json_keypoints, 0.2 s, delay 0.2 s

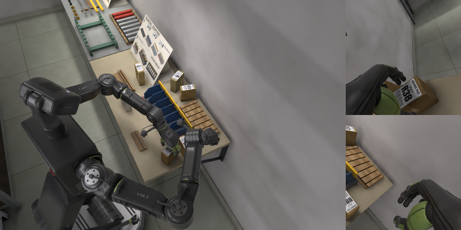R 521 -323 263, 2 1 -100, 100 1 2, 26, tips 15 26 125, 24 67 125, 6 67 125, -10 40 66, -22 39 59. L 432 -169 108, 1 0 -100, -15 99 0, 68, tips 15 -5 125, 23 -88 125, 6 -88 125, -10 -40 66, -21 -39 60. Base. Camera -17 -668 1326, 41 43 -81, 74 -67 1
{"right": {"points": [518.9, -324.0, 382.7, 498.2, -323.3, 262.3, 544.0, -322.7, 263.2], "thumb": [15.0, 26.2, 124.5], "index": [24.0, 67.0, 125.4], "middle": [6.4, 67.0, 124.9], "ring": [-9.7, 40.2, 66.0], "little": [-21.5, 39.1, 59.3]}, "left": {"points": [431.3, -169.2, 228.2, 425.7, -125.2, 108.3, 438.6, -212.5, 108.2], "thumb": [15.0, -4.9, 124.5], "index": [23.4, -88.4, 125.4], "middle": [6.2, -87.9, 125.4], "ring": [-9.8, -40.0, 65.8], "little": [-21.0, -39.4, 59.8]}, "base": [0.0, 0.0, 0.000]}

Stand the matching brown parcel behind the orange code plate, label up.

{"right": {"points": [518.7, -323.7, 382.5, 498.0, -323.2, 262.1, 543.7, -322.6, 262.9], "thumb": [15.0, 25.7, 124.4], "index": [24.0, 67.8, 125.4], "middle": [6.5, 67.0, 124.9], "ring": [-9.8, 40.2, 65.6], "little": [-21.4, 39.1, 59.4]}, "left": {"points": [431.1, -169.2, 222.8, 425.6, -125.2, 102.8, 438.5, -212.5, 102.7], "thumb": [15.1, -5.0, 124.6], "index": [23.4, -88.6, 125.4], "middle": [6.1, -88.1, 125.5], "ring": [-9.9, -39.9, 65.7], "little": [-21.6, -39.5, 59.4]}, "base": [0.2, -0.1, 0.000]}
